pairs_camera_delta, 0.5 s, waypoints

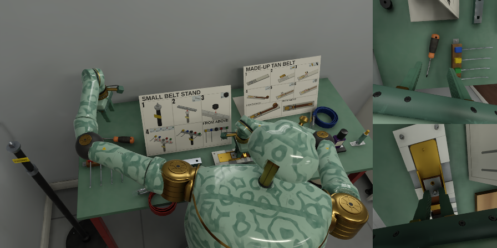R 244 137 1367, -3 62 78, -18 -77 61, 17. L -333 -42 1262, 11 62 77, -10 78 -62, 52. Base. Camera 1188, 3 -62 -79

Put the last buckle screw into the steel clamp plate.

R: position x=+47 y=-13 z=-29 | L: position x=+0 y=+0 z=+0
